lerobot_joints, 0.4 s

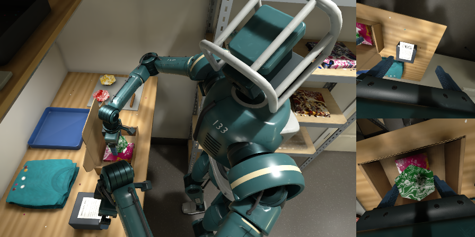R joints 62 44 -81 98 69 -82 66, 448 -199 88, 0 0 -100, 20 98 0, 86. L joints 69 39 -61 118 68 -103 57, 444 139 275, 26 -5 -97, 21 98 0, 110. Torso joints 499. Base. Camera 318 388 961, -15 -62 -77, -98 17 5
{"right_j1.pos": 61.9, "right_j2.pos": 43.9, "right_j3.pos": -81.3, "right_j4.pos": 98.3, "right_j5.pos": 68.6, "right_j6.pos": -81.9, "right_j7.pos": 65.6, "right_grip.pos": 78, "left_j1.pos": 68.7, "left_j2.pos": 39.3, "left_j3.pos": -60.9, "left_j4.pos": 117.6, "left_j5.pos": 68.3, "left_j6.pos": -103.0, "left_j7.pos": 56.7, "left_grip.pos": 100, "t1.pos": 499.0, "forward.pos": 0.0, "left.pos": 0.0, "turn_left.pos": 0.0}

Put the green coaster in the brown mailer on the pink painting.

{"right_j1.pos": 57.5, "right_j2.pos": 41.8, "right_j3.pos": -82.7, "right_j4.pos": 92.9, "right_j5.pos": 64.7, "right_j6.pos": -76.4, "right_j7.pos": 63.9, "right_grip.pos": 73, "left_j1.pos": 68.7, "left_j2.pos": 39.3, "left_j3.pos": -60.9, "left_j4.pos": 117.6, "left_j5.pos": 68.3, "left_j6.pos": -103.0, "left_j7.pos": 56.7, "left_grip.pos": 100, "t1.pos": 499.0, "forward.pos": 0.0, "left.pos": 0.0, "turn_left.pos": 0.0}
